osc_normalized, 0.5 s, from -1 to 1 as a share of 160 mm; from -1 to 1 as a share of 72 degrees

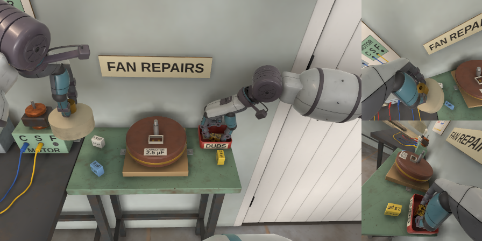R 687 111 837, 0 0 -100, 31 95 0, 21, tips 21 28 153, 23 84 154, 9 56 78. L 571 524 1051, -1 0 -100, -97 -25 1, 22, tips 19 -37 152, 34 -80 154, 9 -78 153. Base. Camera 75 273 1432, 75 -5 -65, -3 -100 4

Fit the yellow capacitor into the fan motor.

[-0.064, -0.011, 0.330, 0.000, 0.001, -0.114, 0.52, 0.000, -0.028, 0.002, -0.007, 0.044, 0.001, 0.000, -0.004, 0.057, 0.000, 0.000, 0.000, 0.000, 0.000, 0.000, 0.88, 0.000, 0.000, 0.000, 0.000, 0.000, 0.000, 0.000, 0.000, 0.000, 0.000, 0.000, 0.000]
